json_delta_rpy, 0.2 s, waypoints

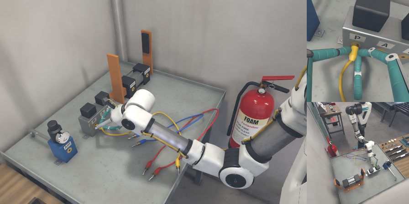R 710 -142 50, 72 5 -69, -16 -96 -23, 6, tips 0 -21 197, 4 1 201, -3 2 201. Base. Camera 162 332 763, 39 -65 -65, -87 -50 -2

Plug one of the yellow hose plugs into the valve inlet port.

{"arm": {"position": {"x": -0.8, "y": 0.0, "z": -0.8}, "rotation": {"roll": 0.0, "pitch": 0.1, "yaw": 0.0}, "grip": 0.11, "thumb": {"thumb_x": 0.0, "thumb_y": -16.7, "thumb_z": -0.1}, "index": {"index_x": 1.5, "index_y": 2.3, "index_z": -0.9}, "middle": {"middle_x": -2.5, "middle_y": 1.3, "middle_z": -0.9}}, "base": {"forward": -0.2, "left": 0.0, "turn_left": 0.0}}
